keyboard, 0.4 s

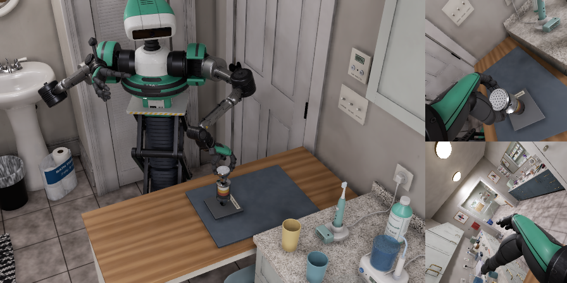R -338 765 1458, 87 0 -49, -49 3 -87, 96, tips 15 -12 123, 21 106 124, 4 106 125, -13 107 122, -28 104 102. L 34 1174 1481, 0 100 -2, -91 -1 -42, 51, tips 15 -14 124, 24 -79 126, 7 -79 125, -11 -43 56, -22 -42 50. Base. Camera 1390, 0 57 82, 100 1 0

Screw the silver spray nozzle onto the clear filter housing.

L> f1 i2 l1 x15
